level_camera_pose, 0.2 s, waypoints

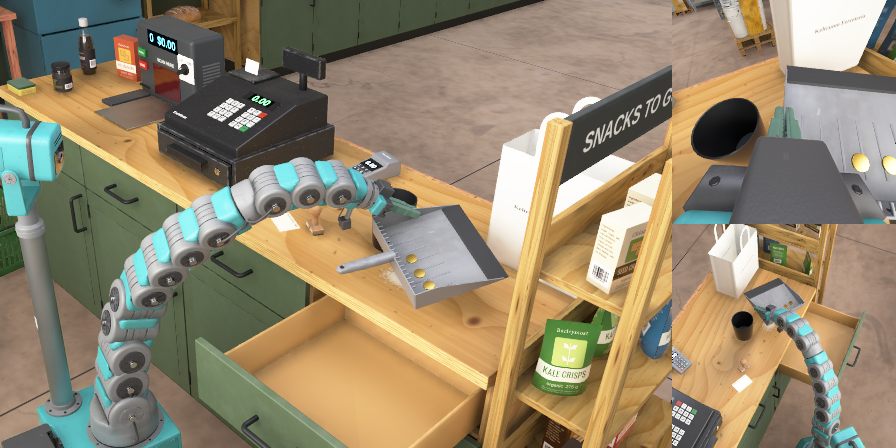R 213 833 1493, 79 48 39, 34 20 -92, 3. Camera 1181, 2 50 86, 100 -4 0
R553708623579548539534520408003

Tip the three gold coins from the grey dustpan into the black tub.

R551697628583538542533528410000
